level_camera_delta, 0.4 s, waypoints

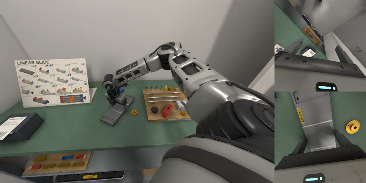R -114 427 422, 9 98 18, 90 0 -44, 90. L -450 145 12, 0 100 0, -73 0 -68, 110. Base. Head -43 36. Camera 445, 0 59 81, 100 0 0

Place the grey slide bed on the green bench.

R500495498500500500490 L500499499500500500500 B500500500
